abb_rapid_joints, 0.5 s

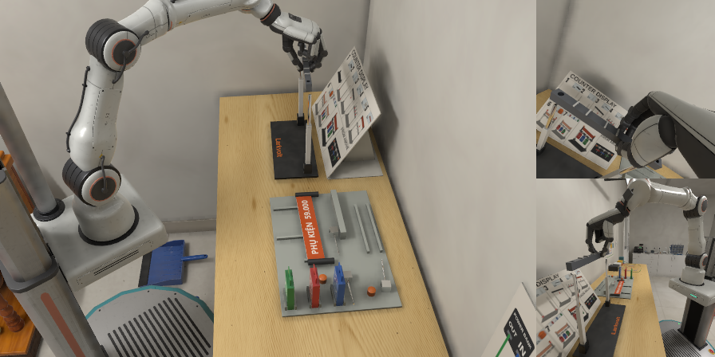R joints -6 19 77 -53 62 38, 770 -19 368, 10 -9 -99, 82 -56 13, 12, tips 22 49 176, 33 83 178, 9 82 178, -14 61 80, -31 59 72. Torso joints 555. Base. Camera -112 -1056 1168, 42 60 -68, 80 -60 -3
MoveAbsJ [-6.2,19.1,77.3,-52.7,62.2,37.8], vmax, fine, tool0;
g_MoveTo 12.1;
Set_thumb [21.6,49.1,176.0];
Set_index [33.5,82.6,177.7];
Set_middle [8.9,82.3,177.7];
Set_ring [-14.1,60.8,79.5];
Set_little [-31.3,59.5,71.9];
Set_torso [555.4];
Set_base [0.0,0.0,0.0];

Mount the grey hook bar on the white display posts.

MoveAbsJ [-4.7,18.9,78.5,-48.6,58.9,36.6], vmax, fine, tool0;
g_MoveTo 0.0;
Set_thumb [24.4,76.9,165.3];
Set_index [31.2,70.5,173.2];
Set_middle [8.0,69.6,171.8];
Set_ring [-14.7,60.5,79.2];
Set_little [-30.7,59.5,71.8];
Set_base [-0.2,0.1,0.0];
